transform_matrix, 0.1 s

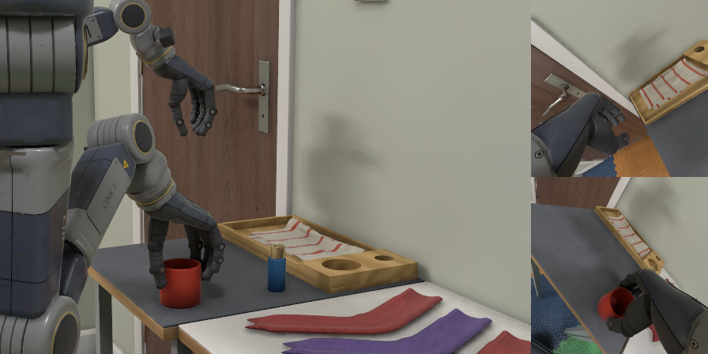R 394 -28 44, 0 0 -100, 99 12 0, 52, tips 15 15 124, 21 81 126, 3 82 125, -13 77 122, -28 79 109. L 634 253 207, 0 0 -100, -97 22 0, 20, tips 15 -29 124, 21 -64 126, 4 -64 126, -13 -65 122, -27 -67 109. Base. Camera -304 -987 413, 66 73 -19, 74 -67 1
right matrix: -0.118 0.993 -0.004 0.394 0.993 0.118 -0.001 -0.028 0.000 -0.004 -1.000 0.044; gripper: 0.052; thumb: 0.015 0.015 0.124; index: 0.021 0.081 0.126; middle: 0.003 0.082 0.125; ring: -0.013 0.077 0.122; little: -0.028 0.079 0.109
left matrix: -0.222 -0.975 0.001 0.634 -0.975 0.222 0.001 0.253 -0.001 -0.001 -1.000 0.207; gripper: 0.020; thumb: 0.015 -0.029 0.124; index: 0.021 -0.064 0.126; middle: 0.004 -0.064 0.126; ring: -0.013 -0.065 0.122; little: -0.027 -0.067 0.109
base: 0.000 0.000 0.000

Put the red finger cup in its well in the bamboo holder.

right gripper: 0.037; thumb: 0.017 0.045 0.116; index: 0.020 0.060 0.122; middle: 0.004 0.068 0.123; ring: -0.013 0.074 0.122; little: -0.028 0.076 0.109
left matrix: -0.222 -0.975 0.001 0.633 -0.975 0.222 0.000 0.253 -0.001 -0.001 -1.000 0.207; middle: 0.004 -0.063 0.126; little: -0.028 -0.066 0.109
